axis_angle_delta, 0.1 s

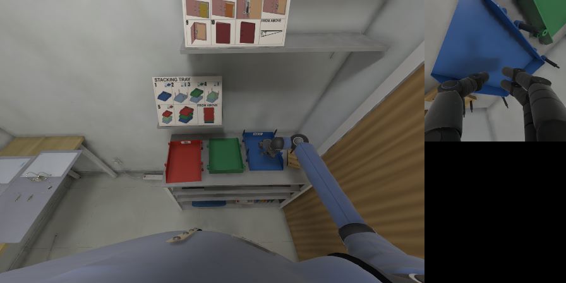R 787 -286 138, 48 -2 -88, 66 66 35, 24, tips 0 -24 177, 15 22 178, -15 22 178. Base. Camera 131 4 980, 62 10 -78, 15 -99 0

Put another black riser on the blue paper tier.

position: 0.3 -5.3 -0.5; rotation: -0.54 0.21 -0.81 1.8; gripper: 2.4; thumb: 0.0 0.0 0.0; index: 0.0 0.0 0.0; middle: 0.0 -0.1 0.0
base: 0.0 0.0 0.0
